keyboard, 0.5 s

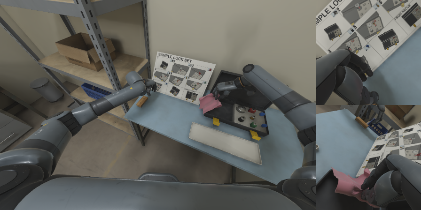R 395 527 469, -1 100 0, -90 0 43, 0, tips 15 35 124, 24 49 125, 6 49 124, -14 43 56. L -45 544 540, 4 100 7, -57 8 -82, 34, tips 17 -22 123, 26 -72 125, 6 -72 124, -15 -72 121. Base. Camera 644, 0 79 61, 100 0 0

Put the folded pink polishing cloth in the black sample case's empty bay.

R> d68 f42 s31 q1
